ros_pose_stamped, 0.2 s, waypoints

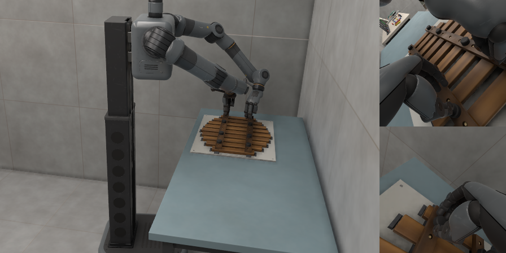R 414 298 65, 0 0 -100, 16 99 0, 17, tips 17 30 124, 25 64 124, 6 63 125, -13 42 60. L 539 251 66, 1 2 -100, 41 91 2, 31, tips 17 -23 123, 26 -70 124, 6 -70 124, -13 -40 67. Base. Camera 188 -1777 814, 1 93 -38, 100 0 4
right_pose: {position: {x: 0.4143, y: 0.2976, z: 0.0649}, orientation: {x: 0.082, y: 0.997, z: 0.001, w: 0.002}}
right_gripper: {position: 0.0170}
right_thumb: {thumb_x: 0.0169, thumb_y: 0.0298, thumb_z: 0.1236}
right_index: {index_x: 0.0250, index_y: 0.0638, index_z: 0.1243}
right_middle: {middle_x: 0.0056, middle_y: 0.0629, middle_z: 0.1248}
right_ring: {ring_x: -0.0134, ring_y: 0.0416, ring_z: 0.0596}
left_pose: {position: {x: 0.5386, y: 0.2507, z: 0.0657}, orientation: {x: 0.207, y: 0.978, z: 0.012, w: 0.001}}
left_gripper: {position: 0.0308}
left_thumb: {thumb_x: 0.0166, thumb_y: -0.0230, thumb_z: 0.1228}
left_index: {index_x: 0.0257, index_y: -0.0705, index_z: 0.1244}
left_middle: {middle_x: 0.0056, middle_y: -0.0701, middle_z: 0.1244}
left_ring: {ring_x: -0.0131, ring_y: -0.0402, ring_z: 0.0668}
base: {forward: 0.0000, left: 0.0000, turn_left: 0.000}

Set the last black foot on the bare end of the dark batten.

right_pose: {position: {x: 0.4182, y: 0.2978, z: 0.0540}, orientation: {x: 0.081, y: 0.997, z: 0.001, w: 0.001}}
right_gripper: {position: 0.0021}
right_thumb: {thumb_x: 0.0169, thumb_y: 0.0356, thumb_z: 0.1223}
right_index: {index_x: 0.0250, index_y: 0.0602, index_z: 0.1235}
right_middle: {middle_x: 0.0056, middle_y: 0.0601, middle_z: 0.1232}
right_ring: {ring_x: -0.0135, ring_y: 0.0415, ring_z: 0.0592}
left_pose: {position: {x: 0.5378, y: 0.2521, z: 0.0540}, orientation: {x: 0.206, y: 0.979, z: -0.002, w: -0.003}}
left_gripper: {position: 0.0336}
left_thumb: {thumb_x: 0.0147, thumb_y: -0.0201, thumb_z: 0.1242}
left_index: {index_x: 0.0253, index_y: -0.0706, index_z: 0.1243}
left_middle: {middle_x: 0.0056, middle_y: -0.0698, middle_z: 0.1243}
left_ring: {ring_x: -0.0132, ring_y: -0.0403, ring_z: 0.0663}
